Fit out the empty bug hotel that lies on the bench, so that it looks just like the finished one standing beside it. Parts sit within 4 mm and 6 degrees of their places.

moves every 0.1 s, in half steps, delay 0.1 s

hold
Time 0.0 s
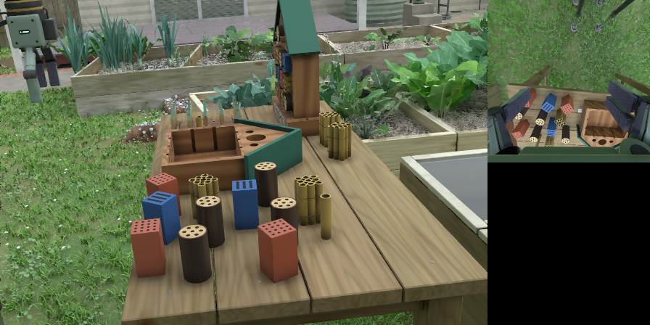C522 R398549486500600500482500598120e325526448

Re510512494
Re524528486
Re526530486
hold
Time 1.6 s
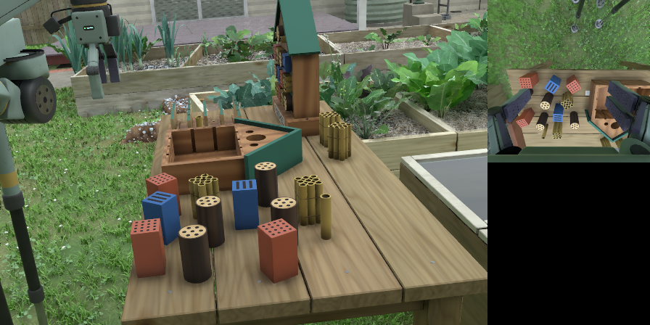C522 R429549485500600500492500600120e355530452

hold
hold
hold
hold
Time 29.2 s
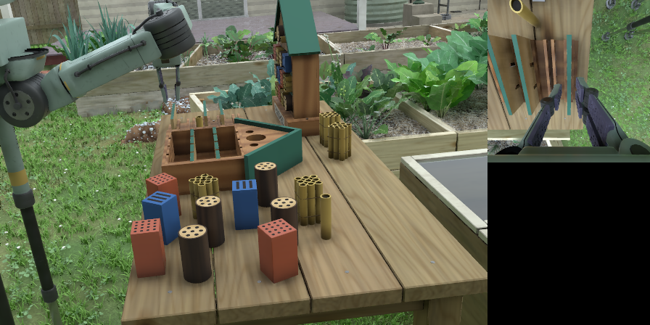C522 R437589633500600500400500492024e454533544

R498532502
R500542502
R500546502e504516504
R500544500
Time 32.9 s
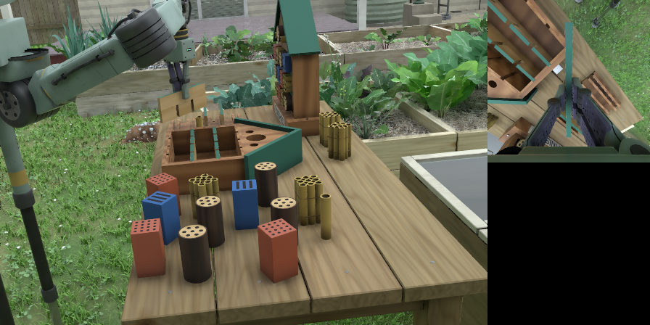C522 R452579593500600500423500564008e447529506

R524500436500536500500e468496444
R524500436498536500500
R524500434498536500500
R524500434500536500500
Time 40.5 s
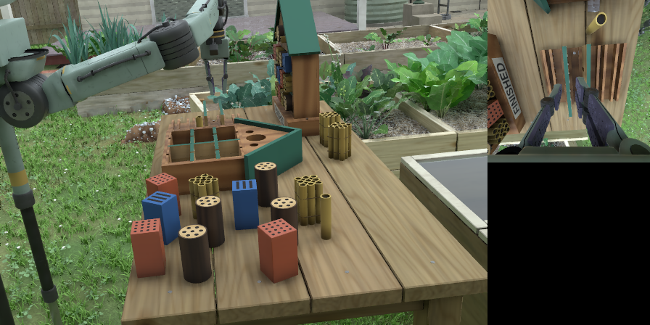C522 R474587634500600500400500496024e455540548

R502516510
R502514502500498498500
R500508500
hold
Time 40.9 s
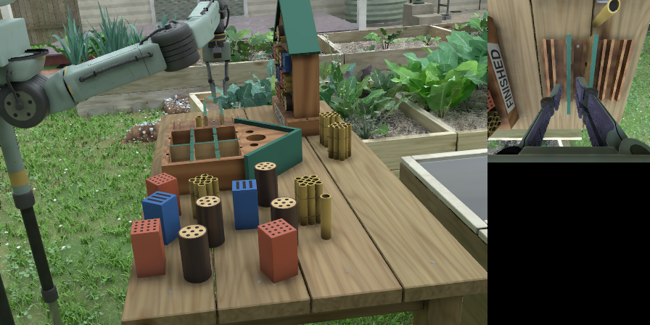C522 R475589636500600500400500492024e455541549

hold
R500500498
hold
R500500500
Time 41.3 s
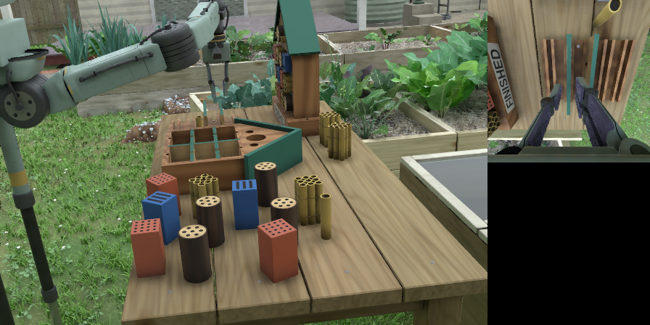C522 R474590636500600500400500492024e455541549

R500508502
R500524502
R500540500
R500552498
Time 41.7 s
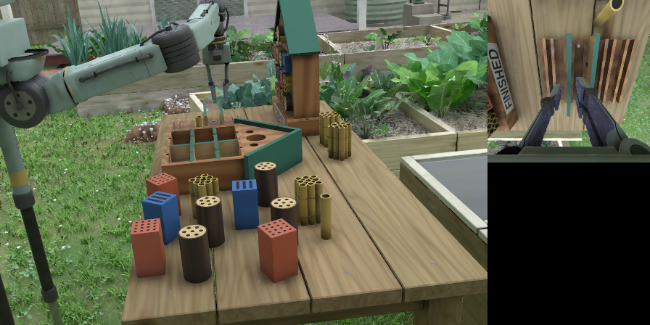C522 R474593636500600500400500492024e456544548

R500554500
R500544500e504516496
R500530500
hold
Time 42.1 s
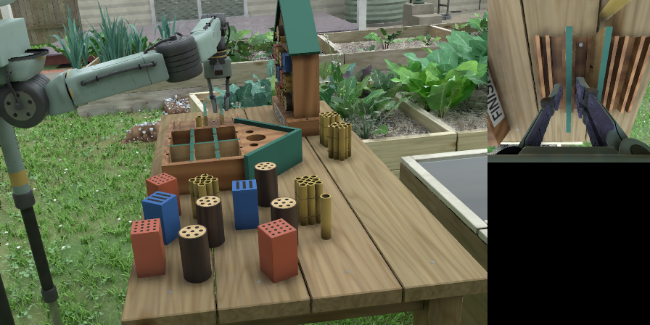C522 R474603636500600500400500492024e457548548

hold
hold
R500500500500500500476
hold
hold
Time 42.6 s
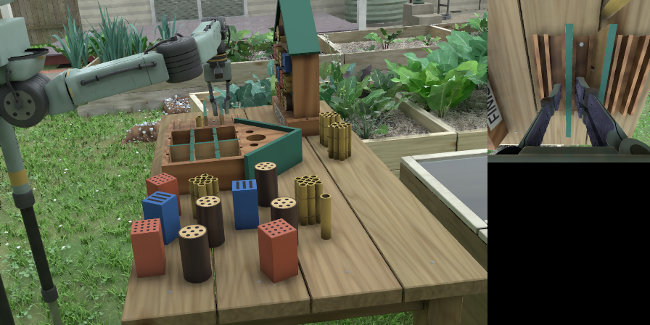C522 R474604636500600500400500492023e457548548

hold
hold
hold
hold
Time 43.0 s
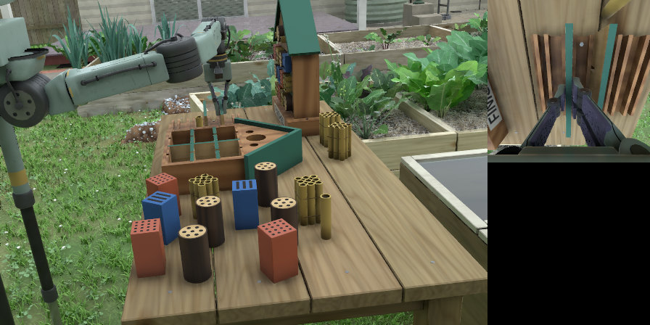C522 R474604636500600500400500492008e457548548

hold
hold
hold
R500498500
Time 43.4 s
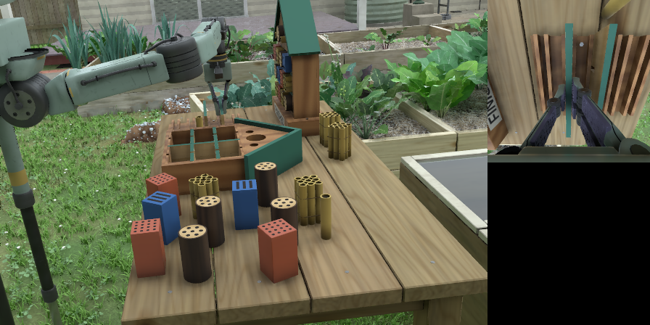C522 R474604636500600500400500492008e457548548

R500486500
R500468498
R500442496500498500500
R500424490500494500500e492462494
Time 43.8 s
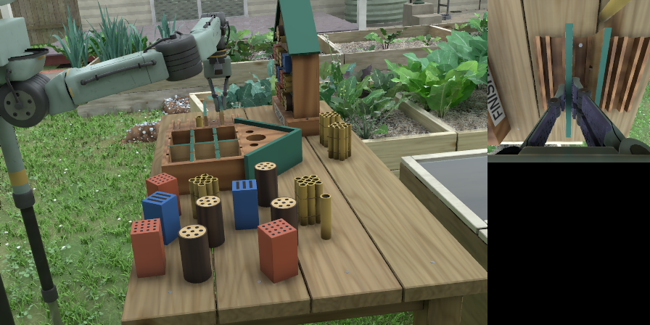C522 R474600636500600500400500492008e457547548

R496420474500482500500e492458480
R494426458500472500500e494464464
R492446448500466502500
R492466446500464502500
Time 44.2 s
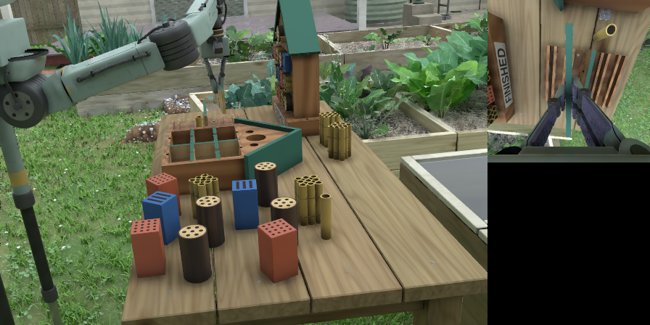C522 R473582628500600500404500474008e456538541

R492482446500464500500
R492488444498464500500
R492494444498464500500e498502450
R492498444500464502500e496502446
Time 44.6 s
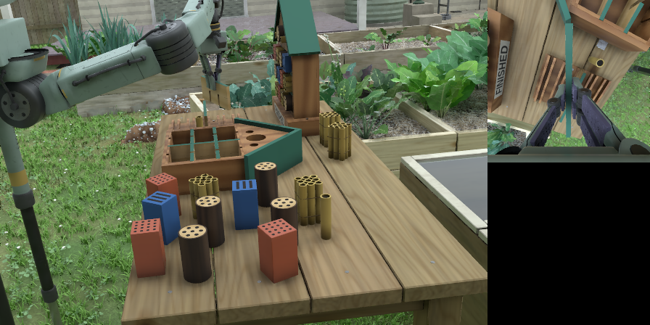C522 R472579617500600500413501452008e456539532

R492500444500464502500e494504446
R492500446498464500500e490494448
R492500446498464500500e484482446
R492498444500464500500e484490446
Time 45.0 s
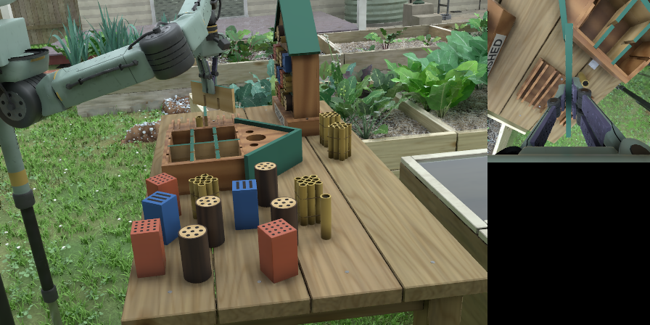C522 R470579605500600500429500429008e454539520

R492500446500464500500e488508448
R492500444500462502500e488510450
R492500446500464502500e482498450
R492500444500464500500e474486446
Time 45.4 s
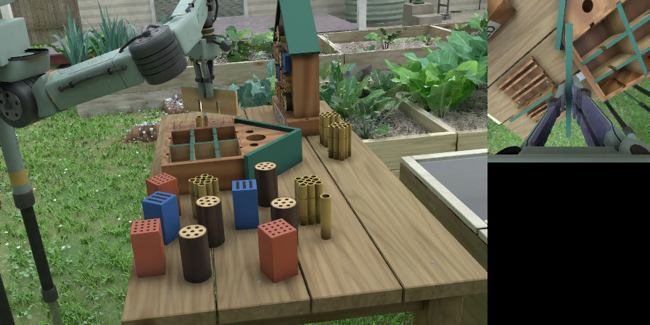C522 R468579593500600500451500413008e451539508

R492500446500464500500e476492450
R492500444498462500500e480508452
R492502444498462500500e480516452
R492502444500464500500e472504448
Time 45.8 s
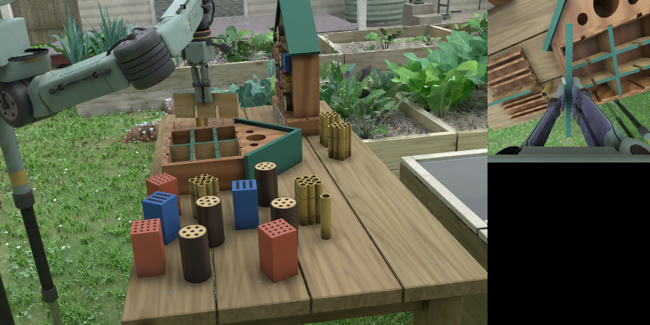C522 R467580581500600500477500403008e446538497

R492504446500466502500e468492452
R492506450500466500500e472500458
R494514460498472500500e480510466
R496516474498484500500
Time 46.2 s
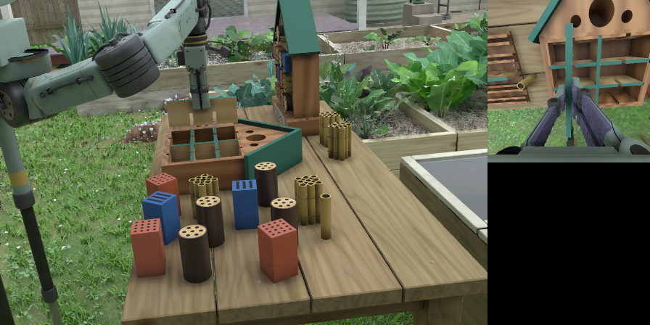C522 R465581570500600501502501400008e440539486

R498518486500492500500
R500516496
R500512500
hold
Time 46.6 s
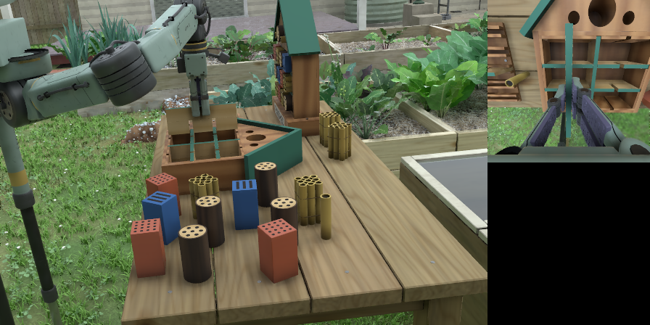C522 R465585568500600500508500400008e439542483

hold
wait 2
R500508502
R498518502
R498526500
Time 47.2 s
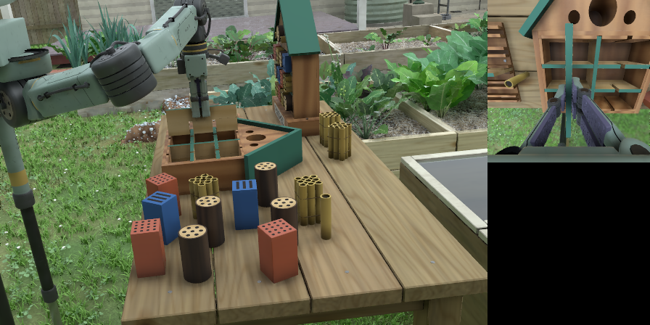C522 R465585568500600500508500400008e439542483

R500530500
R500534502
R500536502e500512496
R500530500
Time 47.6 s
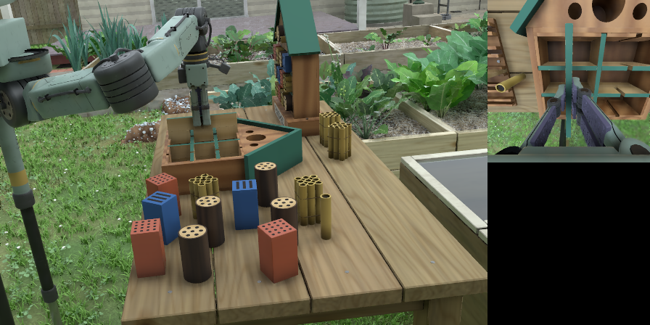C522 R465592568500600500508500400008e440546482

R500520500
hold
hold
hold
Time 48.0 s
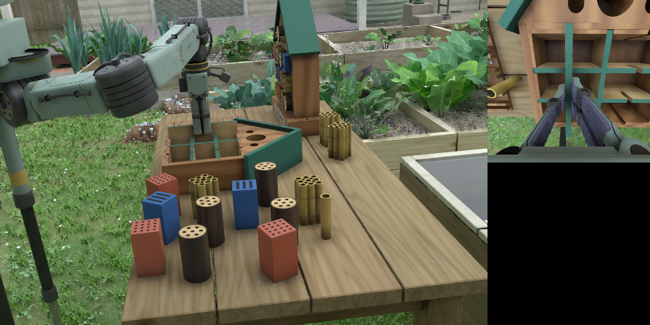C522 R465596568500600500508500400008e439548482

R500508502
R500518502
R500528502
R500532502
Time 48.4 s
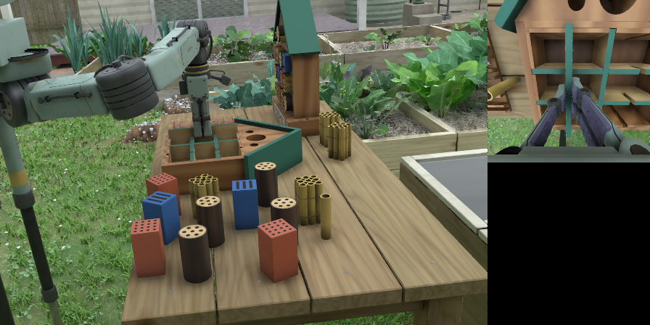C522 R465600568500600500508500400008e440550481

R498528502
R500520502
hold
R500502502
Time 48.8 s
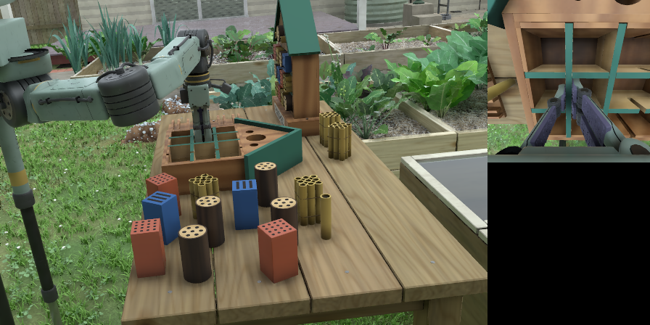C522 R465604568500600500508500400008e440552481

hold
hold
R500500502500500500516
hold
hold
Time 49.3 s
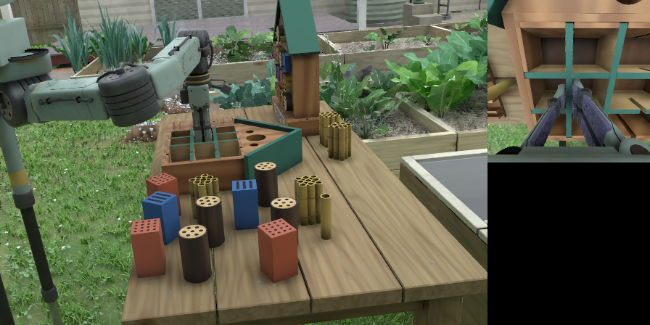C522 R465604568500600500508500400012e440552481

hold
hold
hold
R500492500
R500478500e498484500
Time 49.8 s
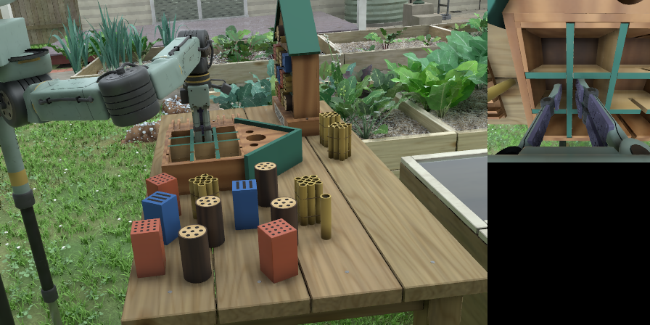C522 R465604568500600500508500400024e440552481

R500456500e498472504
R500434500e496464504
R500430510500506502500e502462514
R498448524500516502500
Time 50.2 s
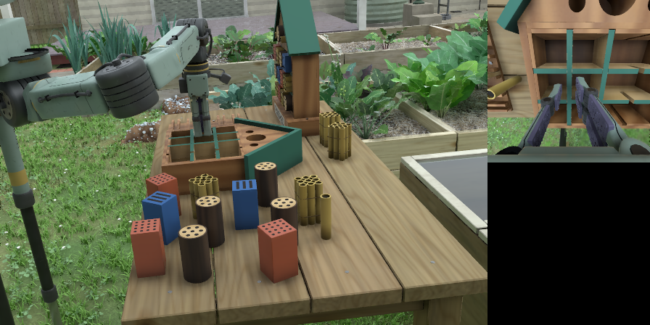C522 R465595568500600500508500400024e439547482

R498466540500526500500
R500478548500534500500
R498486554500538500500
R498492556500538500500e520472550
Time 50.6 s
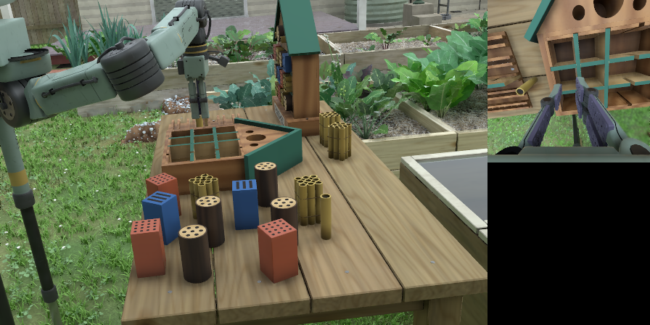C522 R464586575500600500490500400024e443540489

R498496558500538500500e518470550
R498498556500536500500e516476548
R498500556500536500500e516480550
R500500554500538500500e514482548
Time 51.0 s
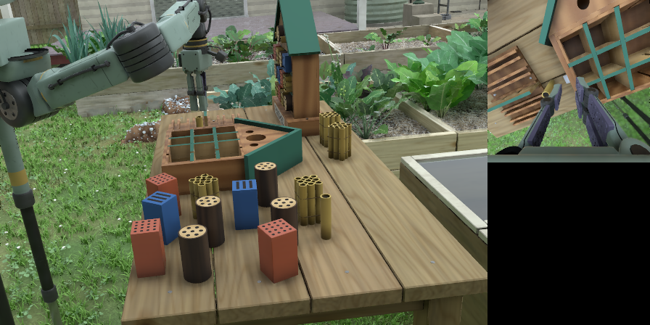C522 R464585588500600500462500407024e447535500

R498500556500538500500e514484550
R498500558500538500500e512484550
R498500556500538498500e514498550
R498500556502538498500e520518550
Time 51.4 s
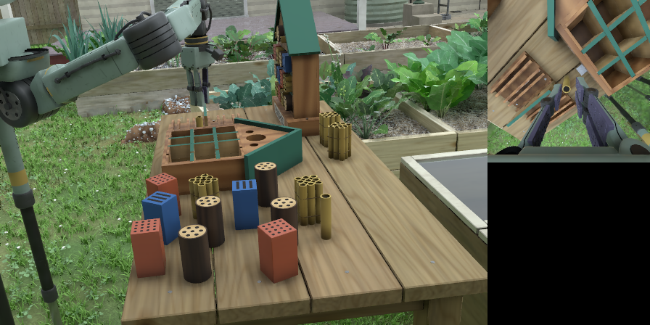C522 R463585601499600499435499424024e450531514

R498500556502538500500
R500500554500538500500
R498500556500538500500
R498500558500538500500
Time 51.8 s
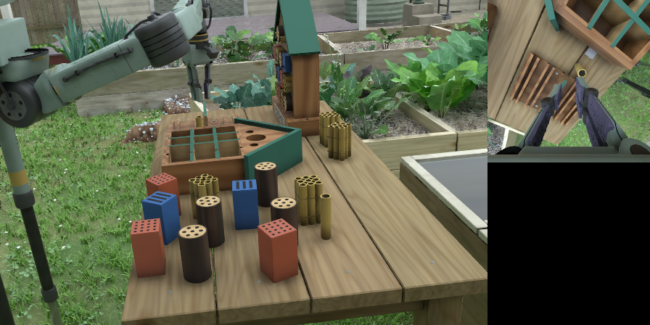C522 R463585612500600500418499442024e453532522

R498502556500536498500
R498502556500538498500e498488552
R498502554502538500500e500496552
R498504554502536500500e506518552
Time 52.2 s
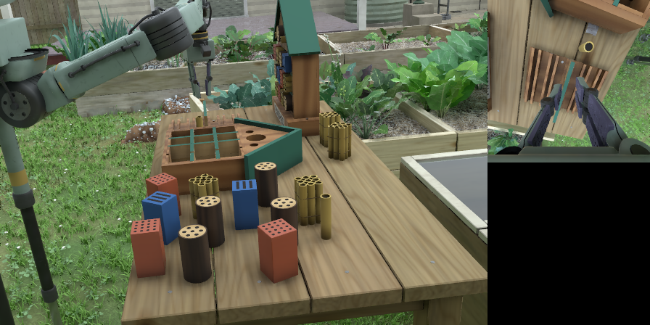C522 R462585624500600499406500467024e453531535

R498508546500530500500e506524546
R500512534500524500500
R500512520500514498500
R500514508
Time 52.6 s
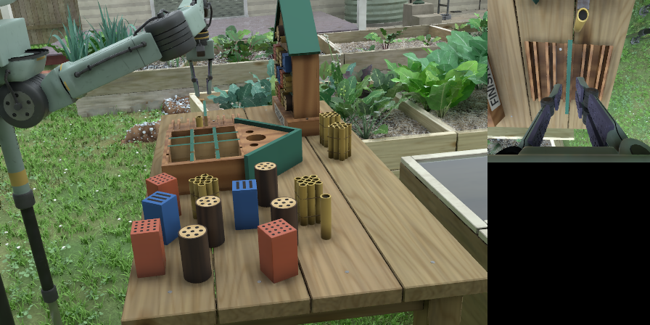C522 R462587634499600500401499490024e454534544

R500514502
R500510500
hold
hold
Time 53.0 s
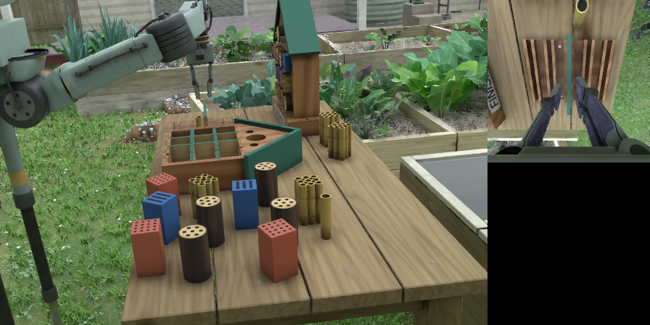C522 R462590635500600500400500492024e454535545

hold
R500514500
R498532502
R500550502
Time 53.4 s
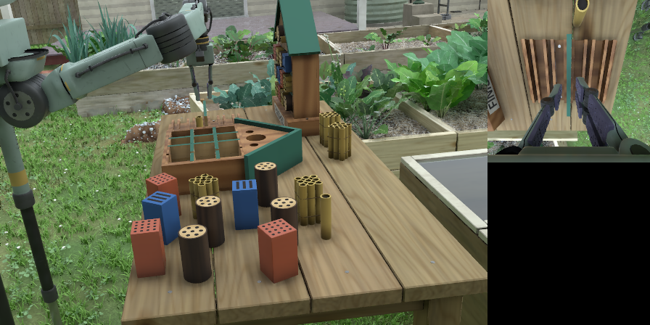C522 R462593635500600499400500492024e455537545

R500554500e506520496
R500550498
R500538500
R500522500
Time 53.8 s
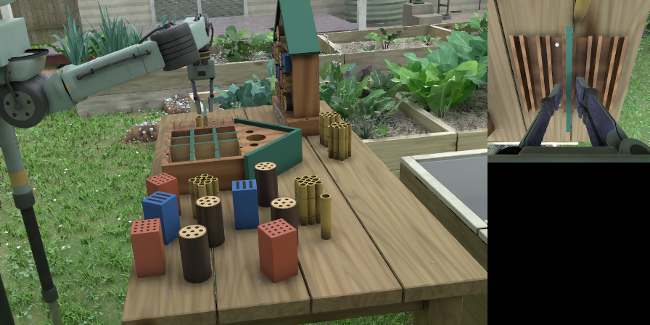C522 R462603635500600499400500492024e456541545

hold
hold
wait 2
R500500500500500500476
hold
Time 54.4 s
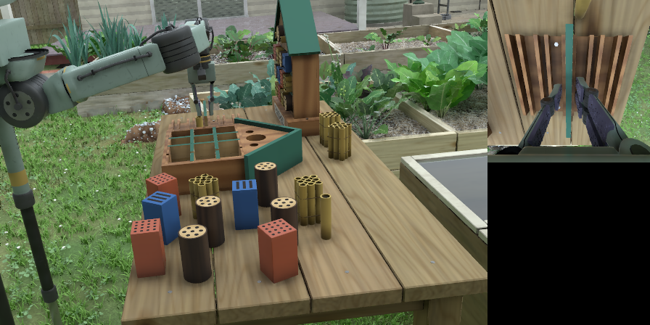C522 R462604635500600500400500492024e456542545

hold
hold
hold
hold
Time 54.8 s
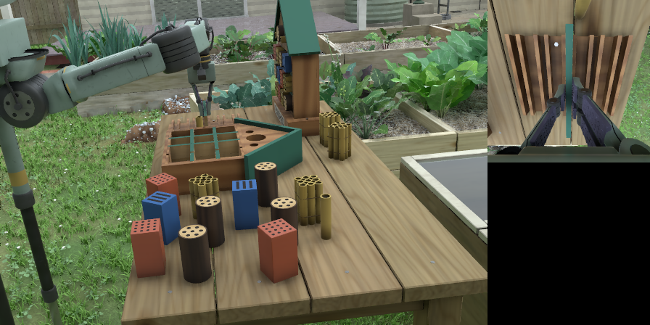C522 R462604635500600500400500492008e456542545

hold
hold
hold
hold
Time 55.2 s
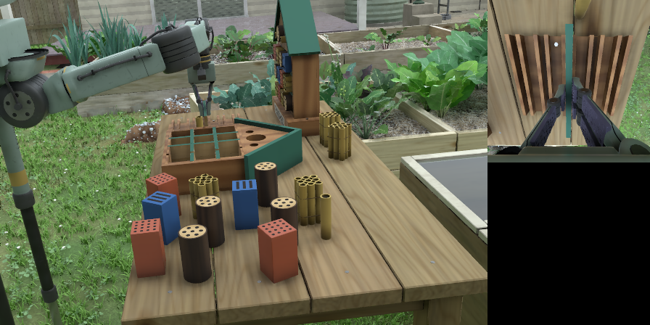C522 R462604635500600500400500492008e456542545

R500492500
R500478500
R500456498500502500500
R500432494500504500500e490464494
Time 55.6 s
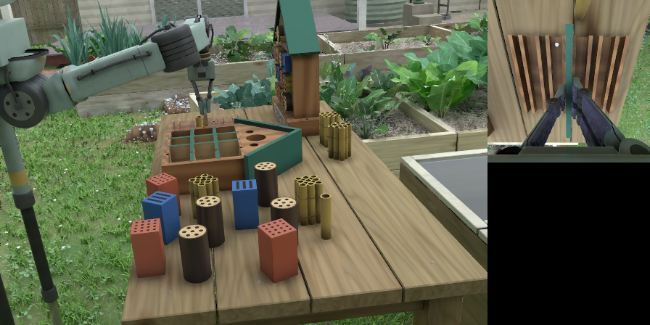C522 R462599635500600500400500492008e456540545

R502416478500510500500e488454480
R502414456500520500500e488454462
R502432438500528502500e488460442
R504456426500534502500e488468432
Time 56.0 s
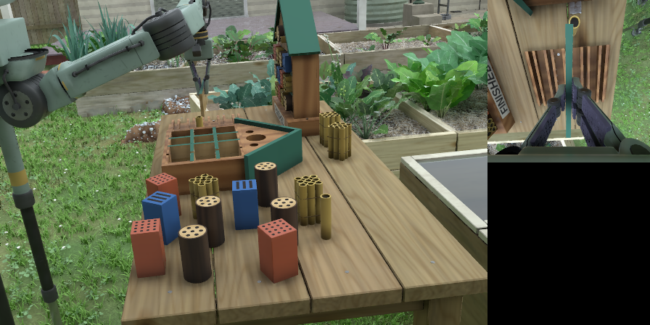C522 R462584628500600500400500503008e454533540

R504478422498536500500e492490428
R504490420498538500500e498514426
R504498422500536502500
R504502420500536502500
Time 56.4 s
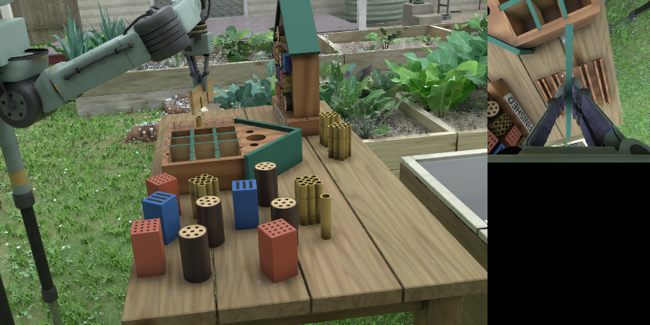C522 R463579611500600500405500530008e452530525

R504502420498536500500
R504500420498538500500e474492428
R504500420498538502500e468488428
R504500420500536502500e464490426
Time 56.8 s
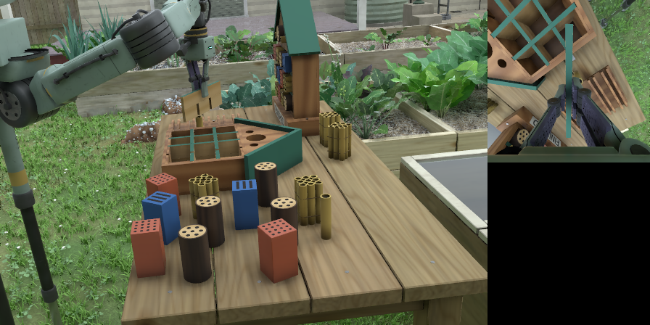C522 R464579594500600500416500555008e448530508

R502498420500536500500
R504498420498536500500
R504500422498536500500
R504502420500538502500e454496438
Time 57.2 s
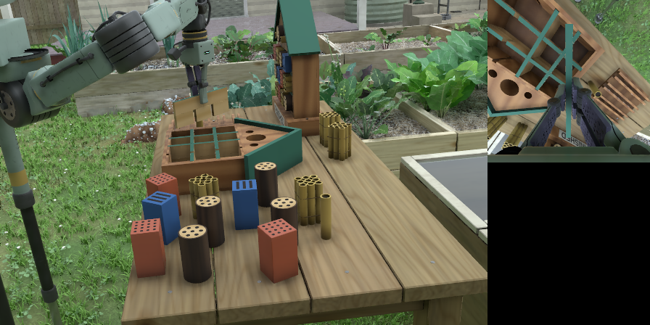C522 R465579577500600500434500575008e440529493

R502500420500536502500e450494440
R504500418498538500500e448496442
R504500422498536500500e450498448
R504502422500536500500e448498452
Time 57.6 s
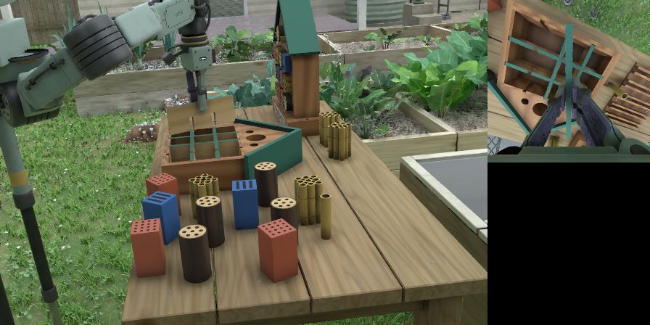C522 R466580557500600500461500592008e427528476

R504504422500536500500
R504506422498536500500
R504510432498532500500
R502514450500524500500
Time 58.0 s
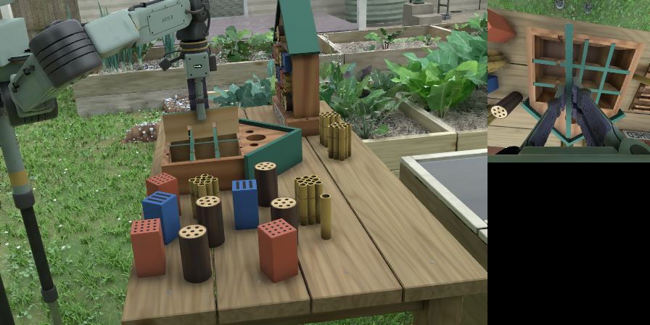C522 R467581543500600500483500599008e419529469

R500518468500514500500e478502486
R500518488
R500514498
R500508502500500500500
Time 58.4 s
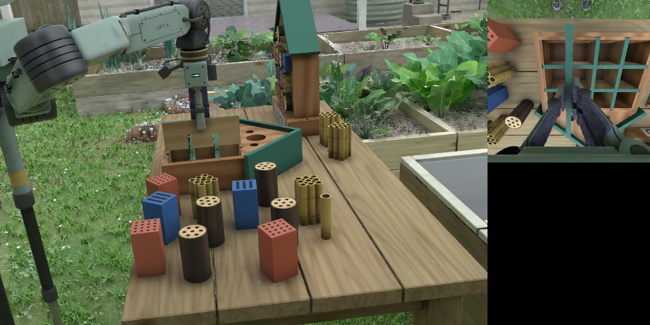C522 R467584537500600500492500600008e413530464

hold
hold
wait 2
R502508500
R502518500
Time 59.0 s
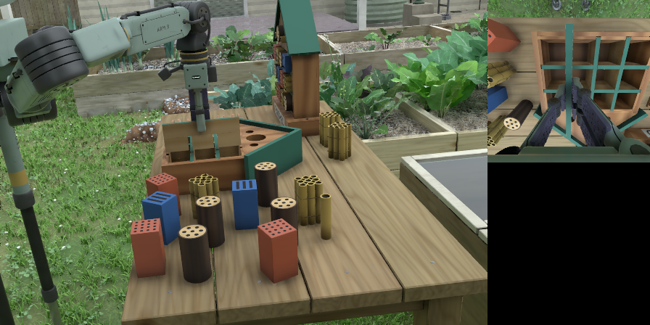C522 R467585537500600500492500600008e414531464

R502524500
R500528500
R500534500
R500536500
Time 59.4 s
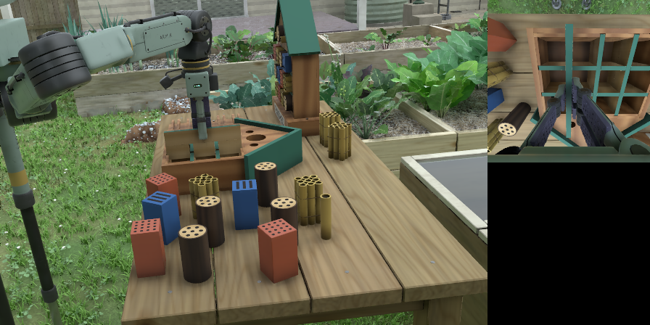C522 R467592537500600500492500600008e415534464

R500528500
R500518500e500502500
R500510500
hold
